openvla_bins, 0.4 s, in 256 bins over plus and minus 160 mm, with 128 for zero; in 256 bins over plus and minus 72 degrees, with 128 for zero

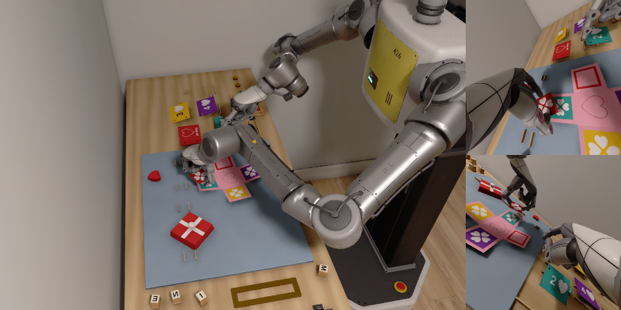R 23 -94 1369, -18 76 62, -93 7 -36, 0, tips 27 85 102, 31 118 131, 6 44 70, -11 41 63. L -97 61 1232, 1 73 68, 72 47 -51, 25, tips 15 -21 122, 17 -78 123, 7 -47 74, -11 -45 67. Base. Camera 942, 0 -73 -68

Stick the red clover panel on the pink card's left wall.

155 141 115 128 128 128 0 128 128 128 128 128 128 128 128 128 128 128 128 154 97 158 141 145 147 56 128 128 128 128 128 128 128 128 128 128 128 128 128 128 128
